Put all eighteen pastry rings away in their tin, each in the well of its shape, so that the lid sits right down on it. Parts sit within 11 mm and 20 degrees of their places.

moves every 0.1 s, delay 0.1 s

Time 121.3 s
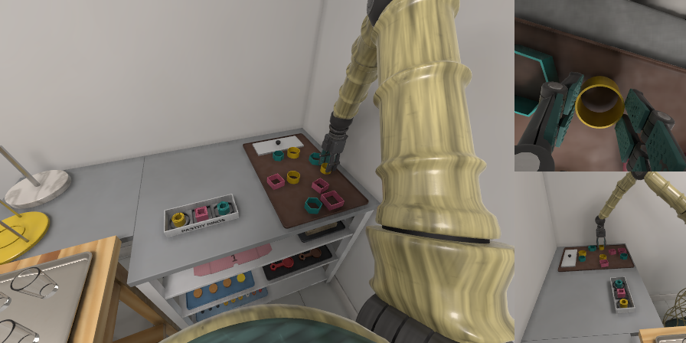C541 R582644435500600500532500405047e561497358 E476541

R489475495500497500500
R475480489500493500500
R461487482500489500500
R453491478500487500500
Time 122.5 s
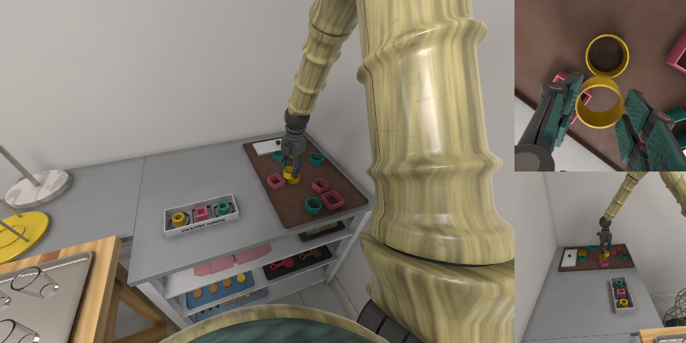C541 R529633410500600501576500435047e536478340 E476541

R452499477499486500500
R450499477499486500500e481496490
R450499478500486501500e483496490
R452499477500485501500e480497490
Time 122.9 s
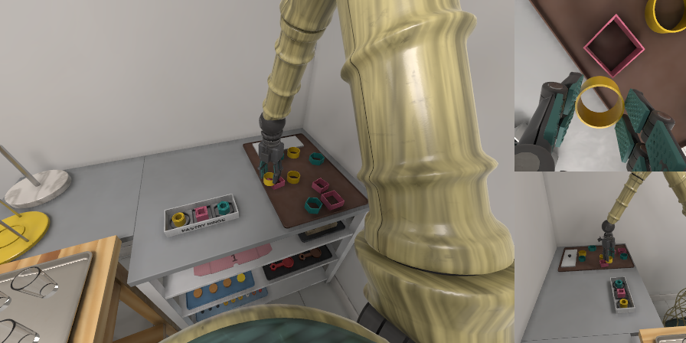C541 R507633400501600500589500454047e526475335 E476541

R451500477500486501500
R451500478500486501500
R451500477499485501500
R451500477499486500500
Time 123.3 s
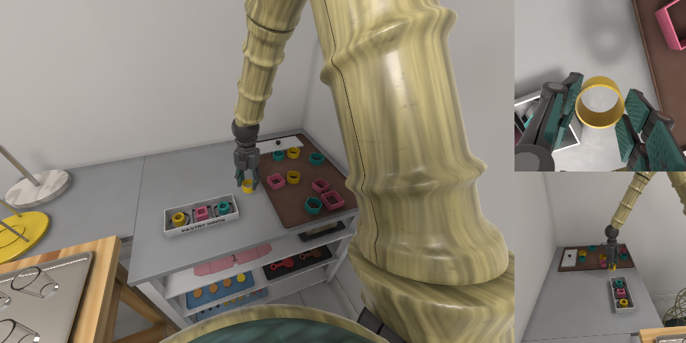C541 R485633389500600500597500474047e515475330 E476541

R451501477500486500500
R450501477500486501500
R450501478500486501500
R451502478500486501500
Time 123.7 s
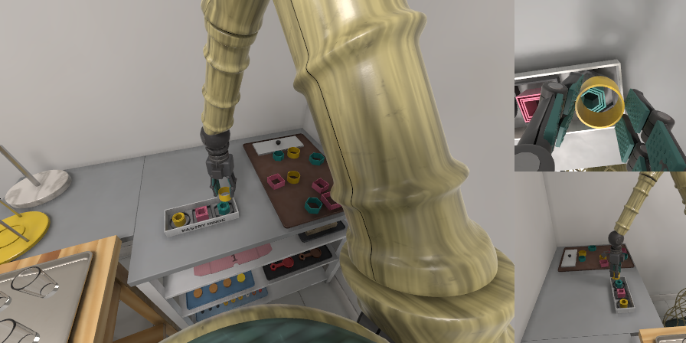C541 R466633380501600500600499493047e506476326 E476541

R451503477500485501500
R452503478500486501500e480507495
R451503478499486500500e479508496
R453505479499486500500
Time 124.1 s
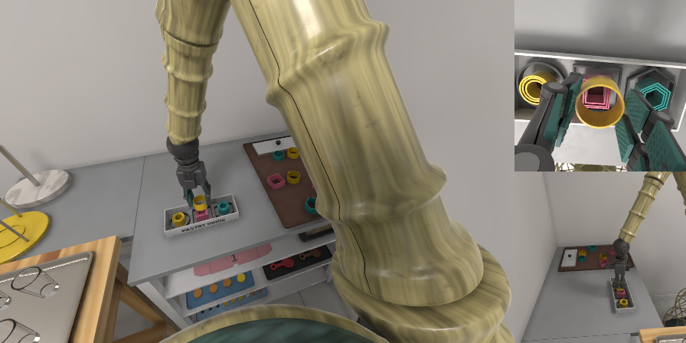C541 R441635368501600500598499518047e492479321 E476541

R457506481500488501500
R469506485500491501500
R482506491500494501500
R492504497
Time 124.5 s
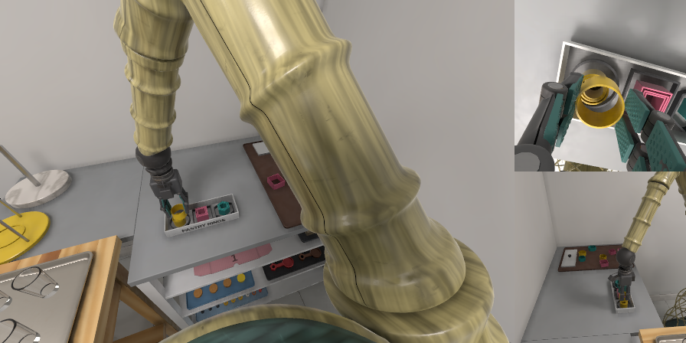C541 R428638362501600500595499531047e486482319 E476541

hold
hold
hold
hold
